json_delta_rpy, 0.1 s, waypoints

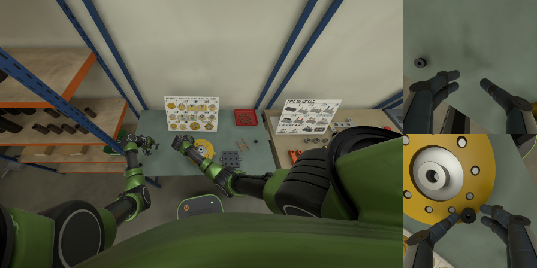R 501 2 909, -3 1 -100, -73 69 2, 35, tips 0 -27 145, 12 25 147, -12 26 146. L 541 264 919, 0 0 -100, 45 -89 0, 35, tips 0 26 145, 12 -25 147, -12 -26 147. Base. Head -11 60. Camera 99 -11 1828, 49 -9 -87, -19 -98 0

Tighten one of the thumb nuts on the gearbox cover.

{"right": {"position": {"x": 1.1, "y": -1.7, "z": -2.6}, "rotation": {"roll": -0.3, "pitch": -1.4, "yaw": 47.9}, "thumb": {"thumb_x": 0.0, "thumb_y": 0.7, "thumb_z": 0.5}, "index": {"index_x": 0.0, "index_y": -0.2, "index_z": 0.0}, "middle": {"middle_x": 0.0, "middle_y": 0.9, "middle_z": -0.1}}, "left": {"position": {"x": 0.2, "y": -0.2, "z": 0.0}, "rotation": {"roll": 0.0, "pitch": 0.1, "yaw": -0.2}, "grip": 0.26, "thumb": {"thumb_x": 0.0, "thumb_y": 0.4, "thumb_z": 0.1}, "index": {"index_x": 0.0, "index_y": 0.1, "index_z": 0.1}, "middle": {"middle_x": 0.0, "middle_y": 0.8, "middle_z": -0.9}}, "base": {"forward": 0.0, "left": 0.1, "turn_left": 0.0}, "head": {"pan": 0.4, "tilt": 0.0}}
